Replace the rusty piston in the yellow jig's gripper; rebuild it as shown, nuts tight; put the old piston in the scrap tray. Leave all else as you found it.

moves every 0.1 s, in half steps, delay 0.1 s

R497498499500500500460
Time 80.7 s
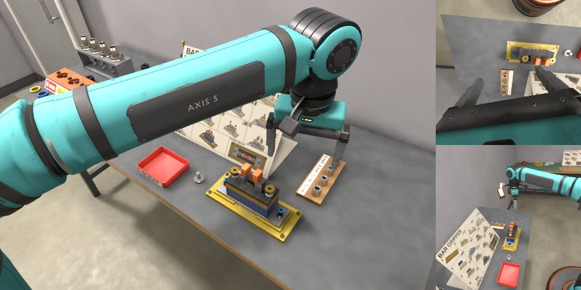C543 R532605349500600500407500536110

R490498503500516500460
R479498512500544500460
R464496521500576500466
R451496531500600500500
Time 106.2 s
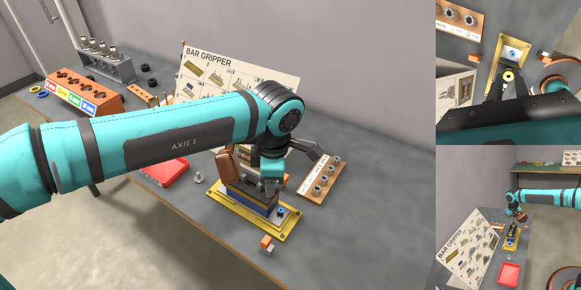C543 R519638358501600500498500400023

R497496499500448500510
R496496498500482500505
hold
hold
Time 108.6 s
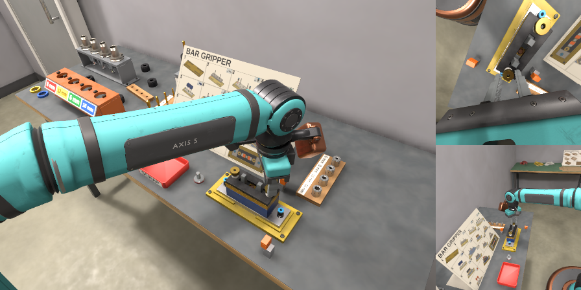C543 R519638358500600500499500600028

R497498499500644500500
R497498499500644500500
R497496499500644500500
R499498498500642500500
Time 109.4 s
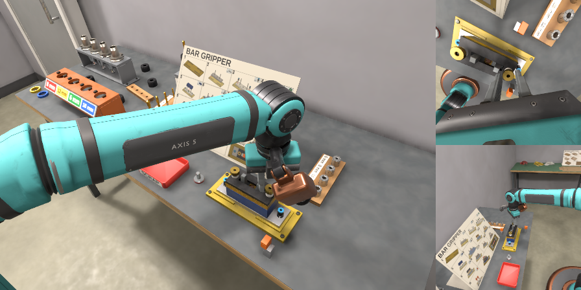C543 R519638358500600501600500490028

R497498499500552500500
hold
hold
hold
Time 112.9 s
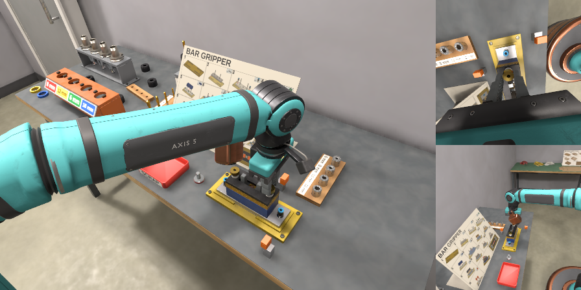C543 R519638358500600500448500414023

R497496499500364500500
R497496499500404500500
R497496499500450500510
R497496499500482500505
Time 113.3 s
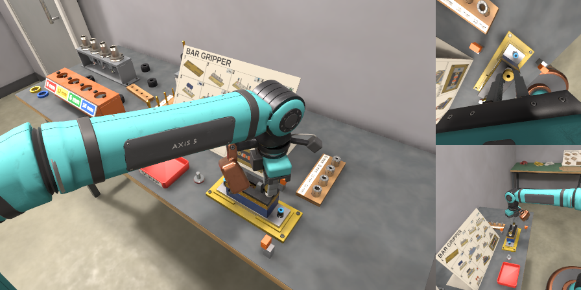C543 R519638358500600500523500403023

hold
hold
R499498498500508500500
R499498498500548500500
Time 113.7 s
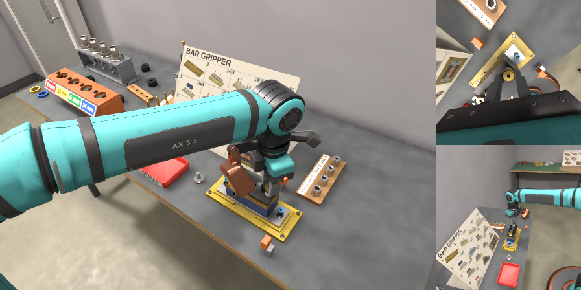C543 R519638358500600500531500405028

R497498499500592500500
R497496499499626498500
R496496498499638498500
R496496498500642500500
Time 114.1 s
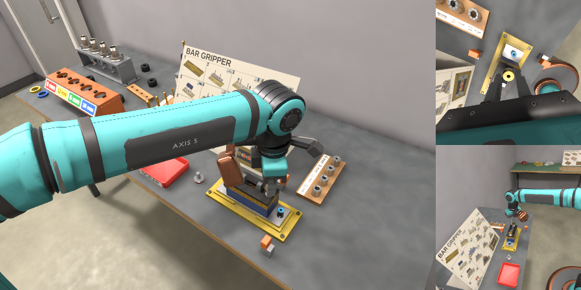C543 R519638358500600500489500401028

R497498499502642499500
R497498499502642499500
R497498499500642500500
R499496498500644500500
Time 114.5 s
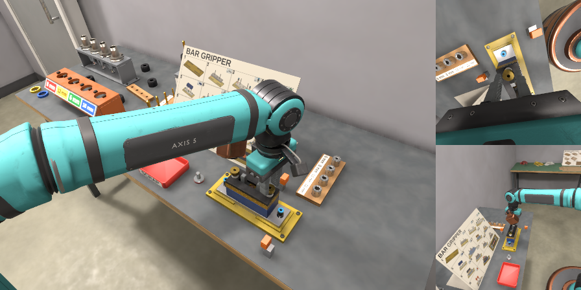C543 R519638358500600500419500441028

R499496498500644500500
R497498499502642499500
R496498498502642499500
R497498499500642500500
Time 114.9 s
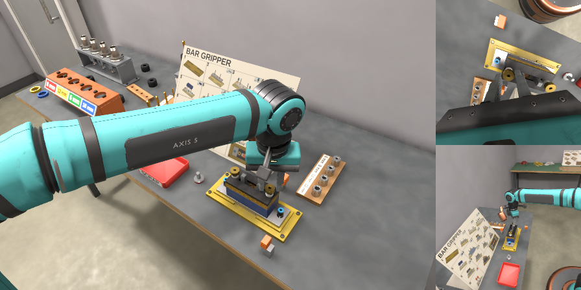C543 R519638358500600500402500521028

R497496499500642500500
R497496499499642498500
R497496499499644498500
R497498499499644498500
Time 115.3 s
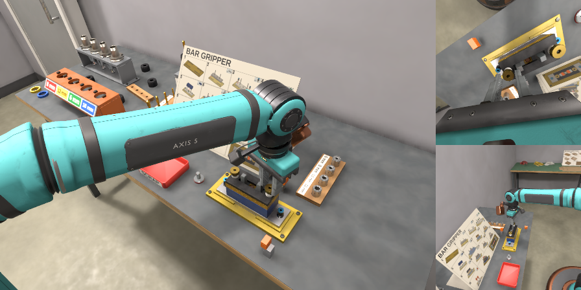C543 R519638358500600500449500586028

R497498499500644500500
R497498499500642500500
R497496499500642500500
R499496498500642500500
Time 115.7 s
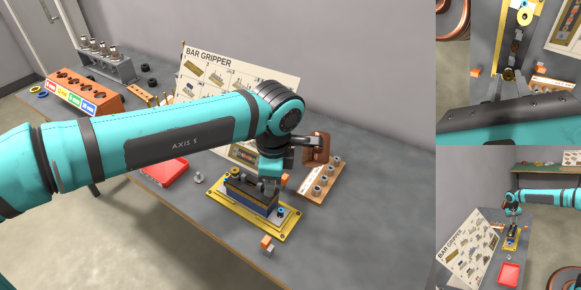C543 R518638358500600500531500595028

R499498498500642500500
R499498498500642500500
R497498499498642501500
R497498499498642501500
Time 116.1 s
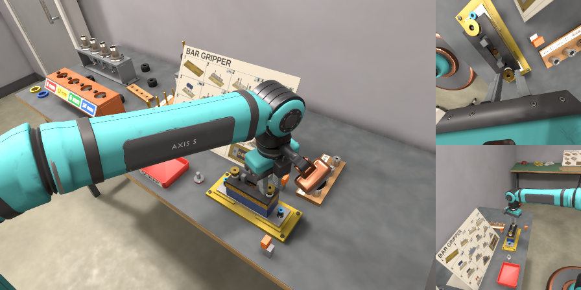C543 R519638358500600501591500541028

R497498499498636501500
R497498499500596500500
R497498499500552500500
hold
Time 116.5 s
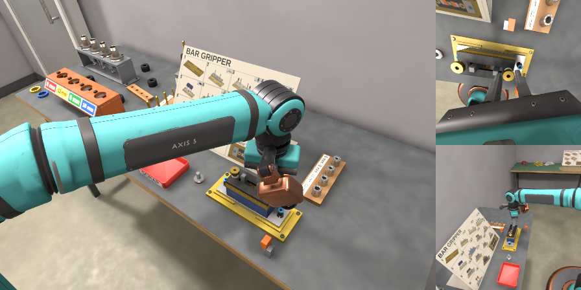C543 R519638358500600500594500466028

hold
hold
R497498499500500500472
hold
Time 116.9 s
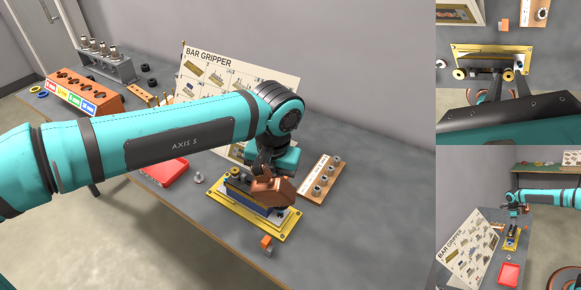C543 R519638358500600500591500459028

hold
hold
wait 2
R497496499500454500500
R497496499500406500500
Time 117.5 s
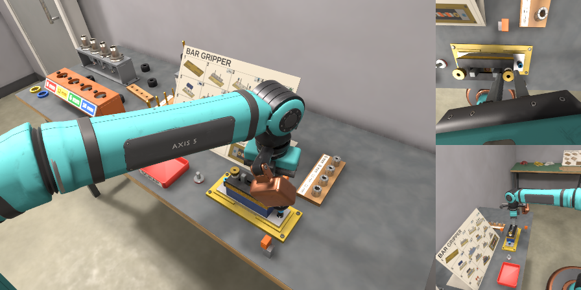C543 R519638358500600500591500459023

R497496499500370500500
R497496499502360499500
R497496499502358499500
R497496499502358499500
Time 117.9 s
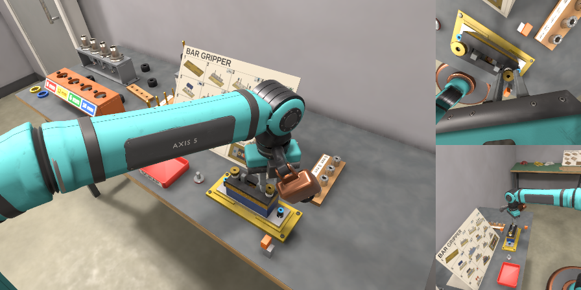C543 R519638358500600500598500520023

R497496499502358499500
R497496499502358499500
R497496499500358500500
R497496499500358500500
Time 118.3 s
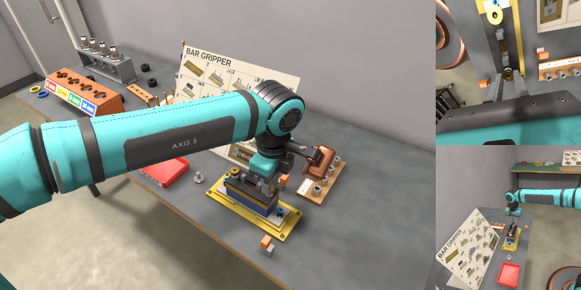C543 R519638358500600500551500586023

R497496499500356500500
R497496499500356500500
R497496499500356500500
R497496499501358502500
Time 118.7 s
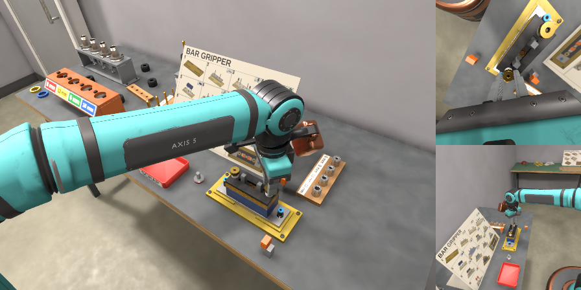C543 R519638358500600500470500595023

R497496499501358502500
R497496499501358502500
R497496499500358500500
R497496499500358500500
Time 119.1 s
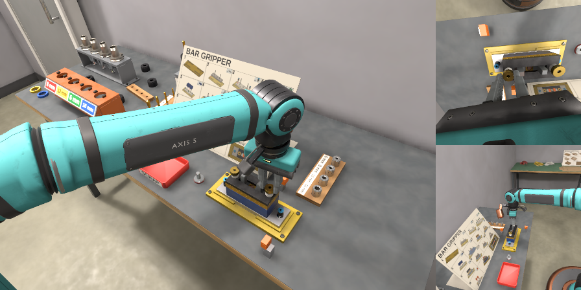C543 R519638358500600500409500542023

R497496499500356500500
R497496499500356500500
R497496499500356500500
R497496499500358500500
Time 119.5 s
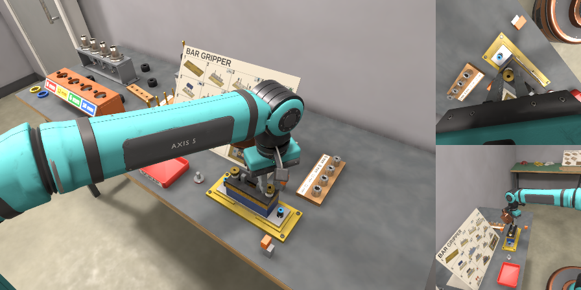C543 R519638358501600500408501461023

R497496499500358500500
R497496499500358500500
R497496499500358500500
R497496499500364500500
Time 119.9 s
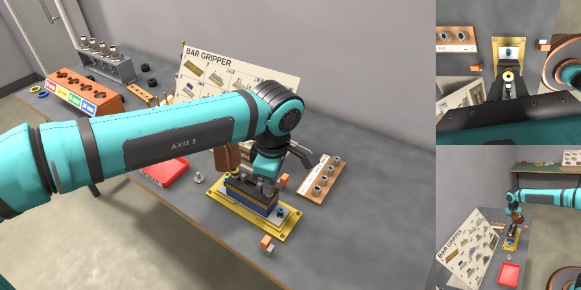C543 R519638358500600501468501405023

R499496498500404500500
R499496498499448498510
R499496498499482498506
hold
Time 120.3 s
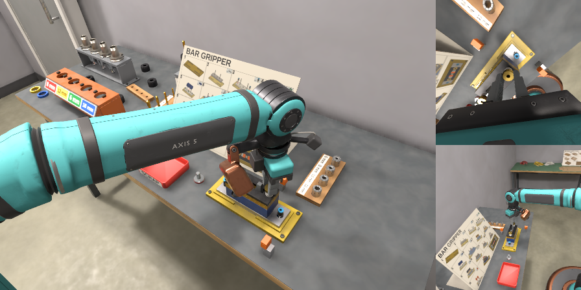C543 R519638358500600500528501404026

hold
R497498499500508500500
R497498499500548500500
R497498499500592500500
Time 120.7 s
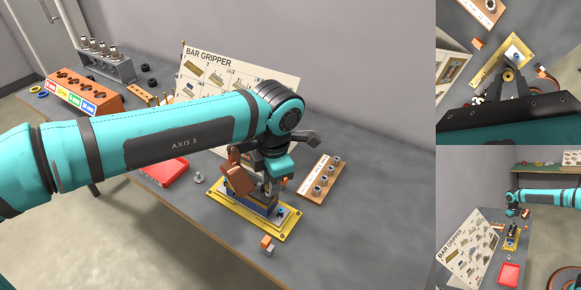C543 R519638358500600500530500404028

R497498499500624500500
R497496499500638500500
R497496499500642500500
R497496499500644500500
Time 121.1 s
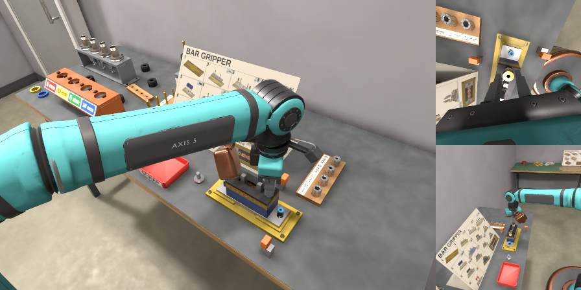C543 R519638358500600500469500405028

R497498499502642499500
R496498498502642499500
R496498498502642499500
R499496498500644500500
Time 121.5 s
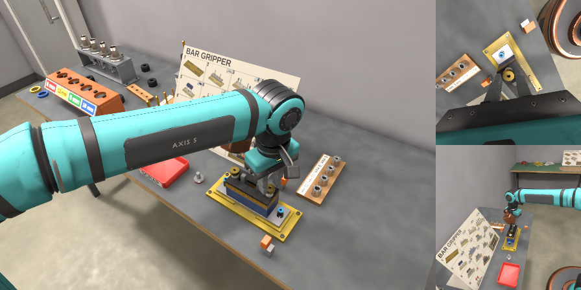C543 R519638358500600500409500459028

R499498498500644500500
R497498499500642500500
R497498499500642500500
R497496499500642500500
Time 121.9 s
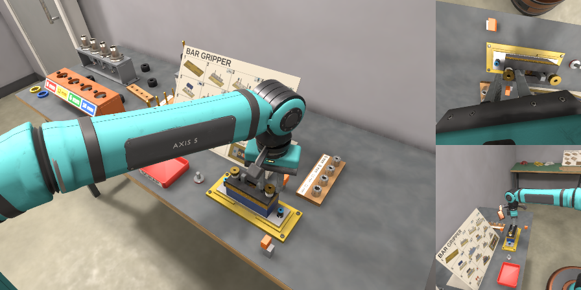C543 R519638358500600500409500541028

R497496499499642498500
R497496499499642498500
R497496499499642498500
R497498499500644500500
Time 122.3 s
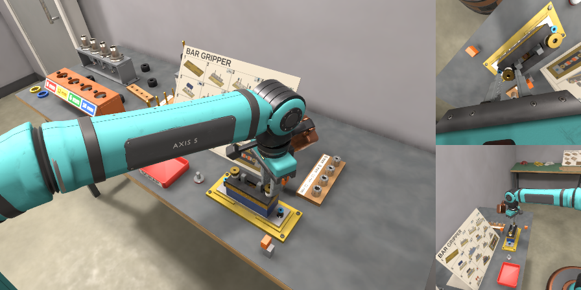C543 R519638358500600500468500595028

R497498499500644500500
R497498499500642500500
R497496499499642498500
R499496498499642498500
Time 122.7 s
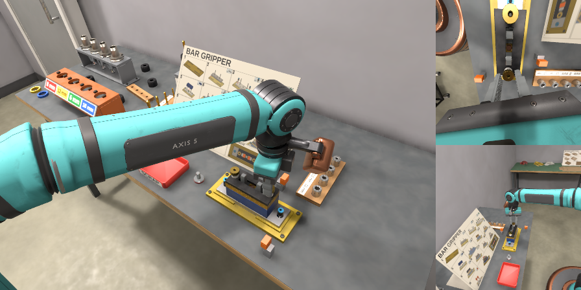C543 R519638358500600501550500587028

R497498499500642500500
R497498499500636500500
R497498499500596500500
R499498498498552501500
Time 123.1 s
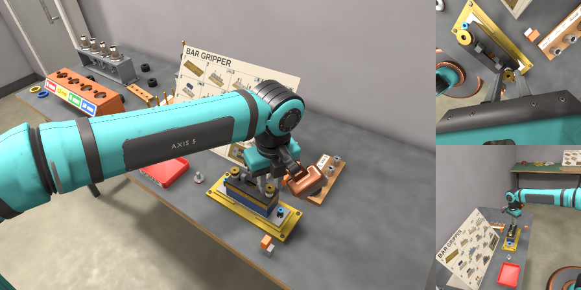C543 R519638358500600501597500522028

hold
hold
hold
R496496498500500500472
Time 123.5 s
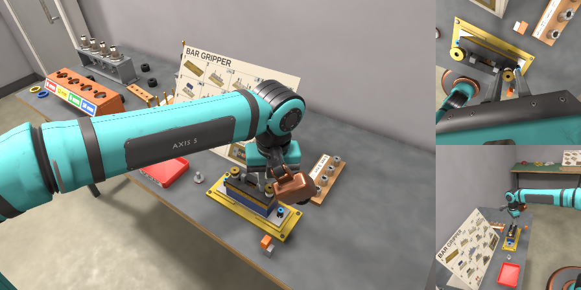C543 R519638358500600500600500500028

hold
hold
hold
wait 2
R497496499502454499500
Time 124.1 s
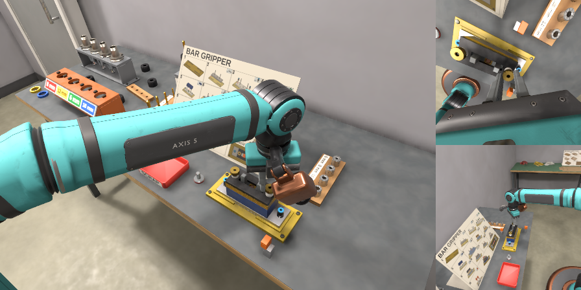C543 R519638358500600500600500500023

R497496499502406499500
R497496499500370500500
R497496499500360500500
R497496499502358499500
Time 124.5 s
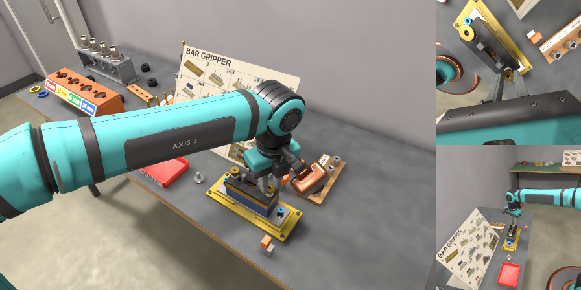C543 R519638358500600500587500549023

R497496499502358499500
R497496499502358499500
R497496499502358499500
R497496499502358499500
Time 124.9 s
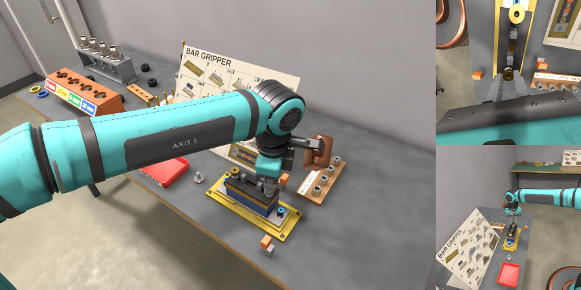C543 R519638358500600500522500598023

R497496499502358499500
R497496499500356500500
R497496499500356500500
R497496499500356500500
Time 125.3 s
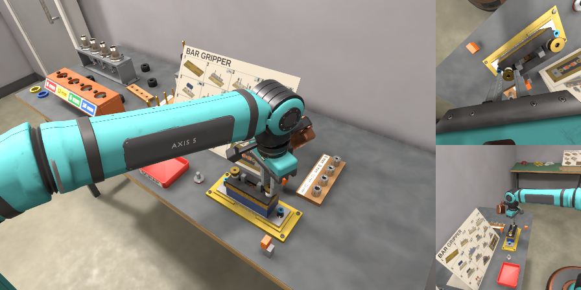C543 R519638358501600500442500582023

R496496498501358502500
R496496498500358500500
R496496498500358500500
R497496499500358500500
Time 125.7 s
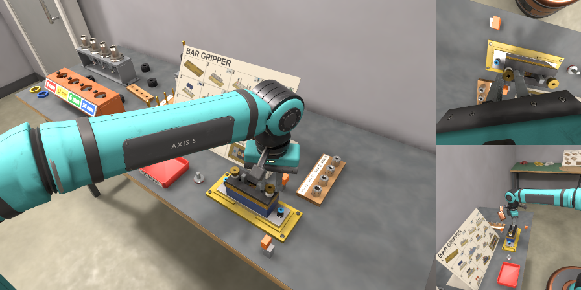C543 R519638358501600500401501512023

R497496499500358500500
R497496499500356500500
R497496499500356500500
R497496499500358500500
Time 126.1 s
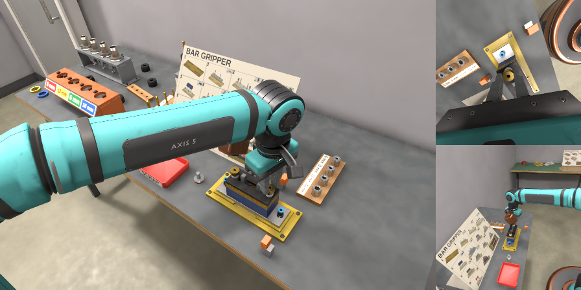C543 R519638358500600501425501434023

R497496499499358498500
R497496499499358498500
R497496499499364498500
R499494498500404500500
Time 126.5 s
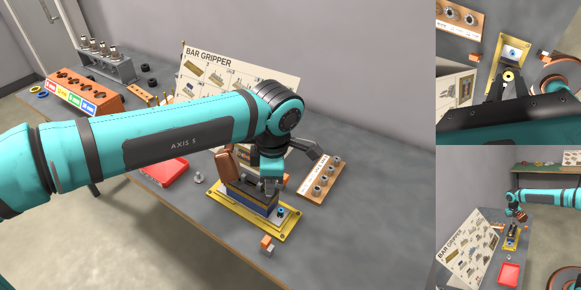C543 R518637358500600501498501400023

R499492498500448500500
hold
hold
hold
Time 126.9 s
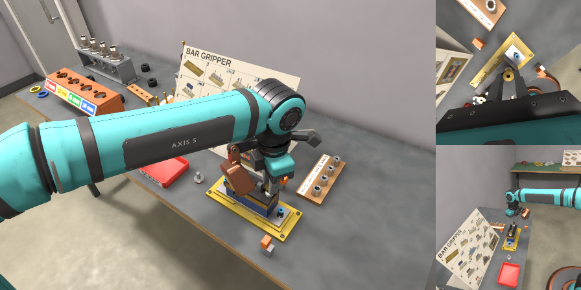C543 R519637358500600501530501405023

hold
R496484498500502500500
R497472495500510500500
R501468483500542500500
R507474468500576500500
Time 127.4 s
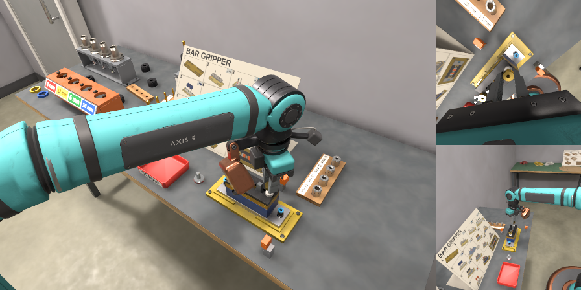C543 R519634358500600501527500404023

R511484456500606500500
R511492449500618500500
R512498446500622500500
R512502446500624500500
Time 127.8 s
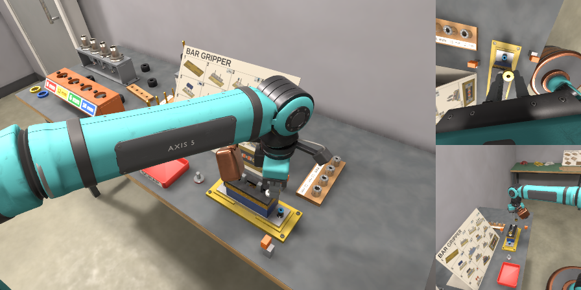C543 R521632350500600500468500405023

R513504448500624500500
R513506448500624500500
R513510448500624500500
R512516446500626500500
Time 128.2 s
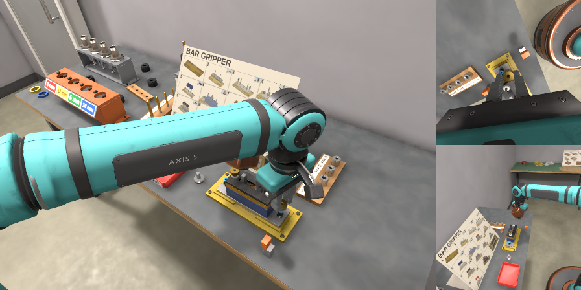C543 R523633342500600500413500450023

R510522447500626500500
R511530449499626498500
R511542449499624498500
R511556449499622498500
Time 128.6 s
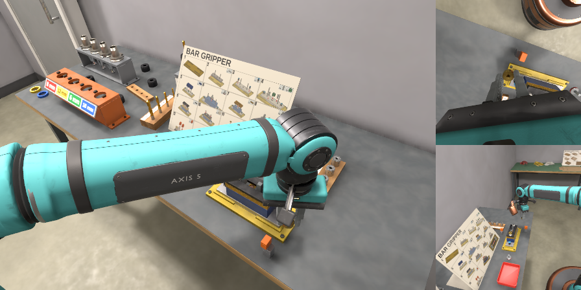C543 R526638333500600500402500522023

R512578453500610500500
R509594460500594500500
R505594474500564500500
R501582483499538498500
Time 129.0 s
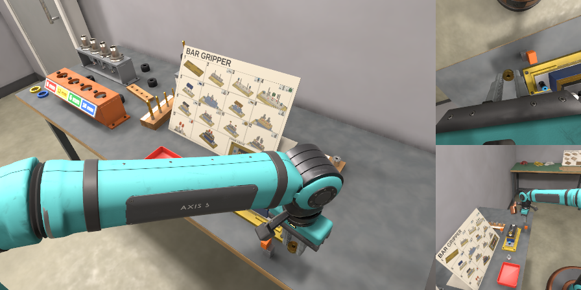C543 R528652326500600501434499575023

R498560492
R498540497
hold
R497506499
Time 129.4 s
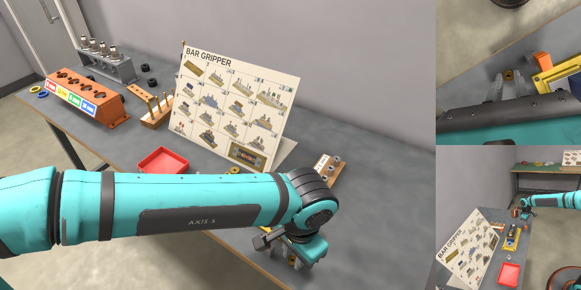C543 R528662324500600500442500582023

R497500499
hold
hold
R497498499500502500512
hold
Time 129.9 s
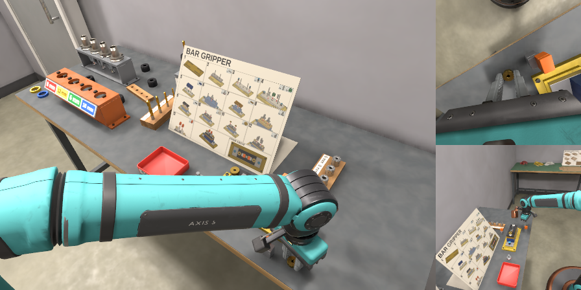C543 R528663324500600500442500582023

hold
hold
R499496498
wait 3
R497482499
R497464502
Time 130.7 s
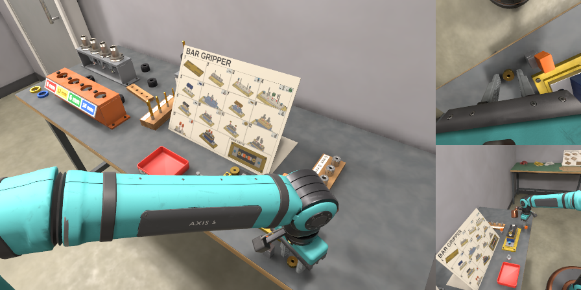C543 R528663324500600500443500582035

R494430506500506500500
R489404513500516500500
R481386527500534500500
R470386543500554500496
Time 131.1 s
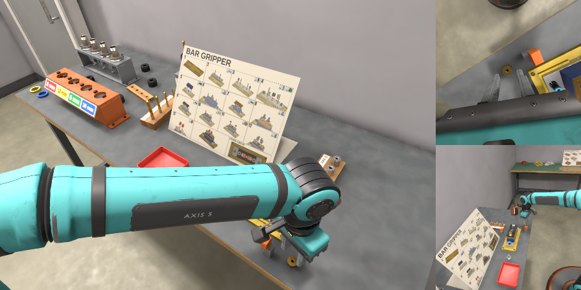C543 R528654325500600500446500584035

R458398562500578500500
R449416579500598500500
R444442589500610500500
R441462593501614502500
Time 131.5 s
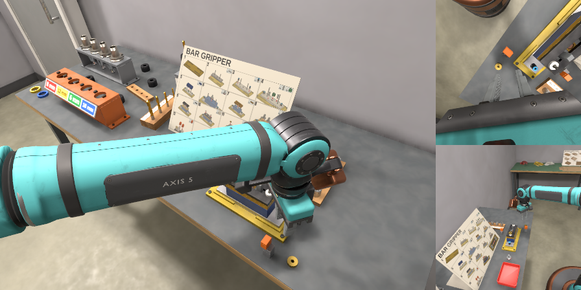C543 R522636335500600500483500598031

R440478594502616499500
R439488592502616499500
R439494592500616500500
R439496592501616502500
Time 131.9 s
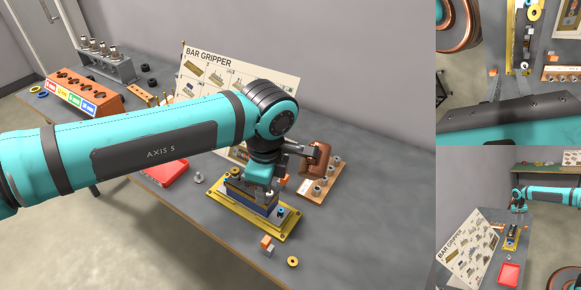C543 R512632351501600500548500588031

R441498593501614502500
R441502593503614501500
R450514576501594502500
R463530555501568502500
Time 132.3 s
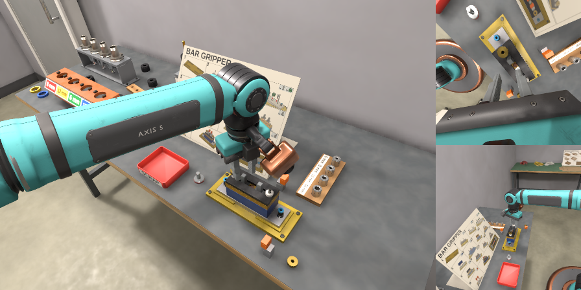C543 R503632367500600500592500539031

R479536531501540502500
R489532513
R495520503
R497510499
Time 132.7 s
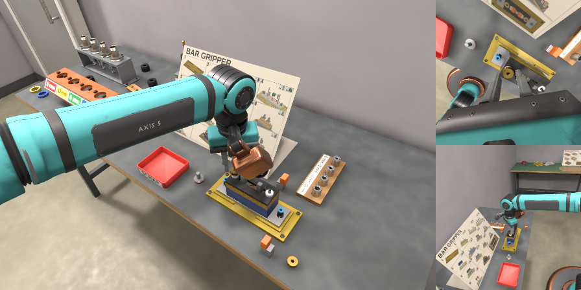C543 R498637374500600500600500508031

hold
R497498499500500500468
R497498499
hold
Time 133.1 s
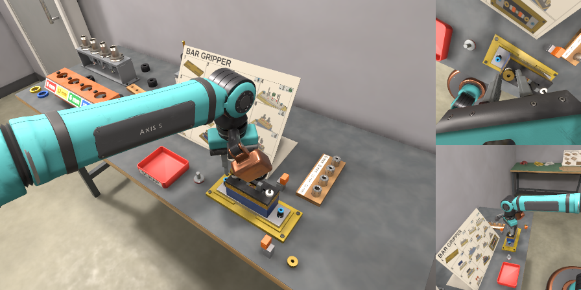C543 R498639374500600500600500508030

hold
hold
hold
R497498499499456498500
R497498499499412498500
